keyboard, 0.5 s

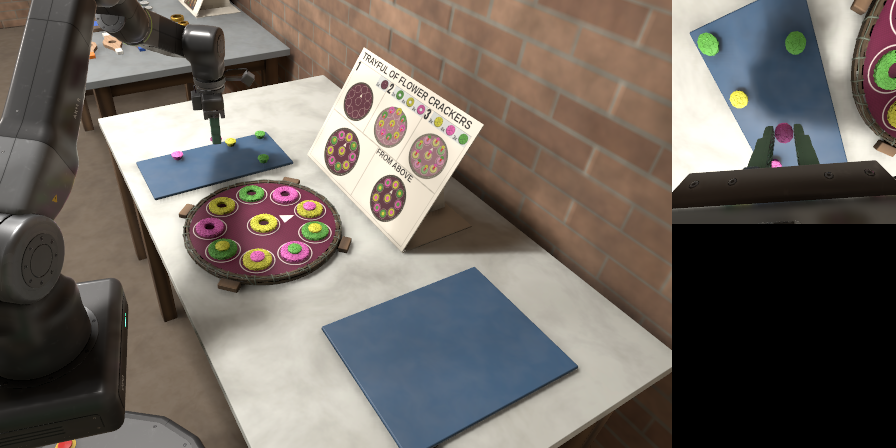R -261 659 1129, 0 100 0, 25 0 -97, 24. Base. Camera 739, 3 63 77, 100 -4 0

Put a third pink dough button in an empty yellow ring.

> d59 r10 s106 x1
